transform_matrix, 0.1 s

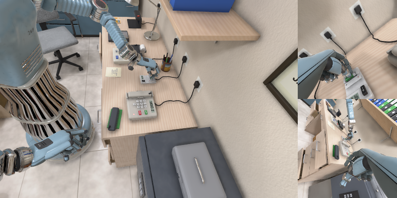R 393 -351 154, 26 -14 -96, 51 86 1, 59, tips 16 51 128, 25 127 127, 6 126 127, -9 63 72, -21 61 63. L 672 214 40, 3 -2 -100, -97 -24 -2, 0, tips 16 -85 124, 25 -93 125, 7 -91 125, -9 -64 60, -21 -61 53. Camera 622 -536 759, 5 61 -79, 99 7 11
right matrix: -0.823 0.505 0.261 0.393 0.486 0.863 -0.139 -0.351 -0.295 0.012 -0.955 0.154; gripper: 0.059; thumb: 0.016 0.051 0.128; index: 0.025 0.127 0.127; middle: 0.006 0.126 0.127; ring: -0.009 0.063 0.072; little: -0.021 0.061 0.063
left matrix: 0.239 -0.971 0.029 0.672 -0.971 -0.240 -0.020 0.214 0.027 -0.023 -0.999 0.040; gripper: 0.000; thumb: 0.016 -0.085 0.124; index: 0.025 -0.093 0.125; middle: 0.007 -0.091 0.125; ring: -0.009 -0.064 0.060; little: -0.021 -0.061 0.053

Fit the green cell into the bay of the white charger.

right matrix: -0.823 0.505 0.258 0.395 0.486 0.863 -0.140 -0.350 -0.294 0.010 -0.956 0.154; ring: -0.010 0.063 0.071; little: -0.020 0.061 0.062
left matrix: 0.239 -0.971 0.029 0.673 -0.971 -0.239 -0.020 0.214 0.026 -0.023 -0.999 0.037; thumb: 0.017 -0.088 0.123; index: 0.025 -0.091 0.126; middle: 0.006 -0.091 0.127; ring: -0.009 -0.064 0.065; little: -0.020 -0.061 0.057
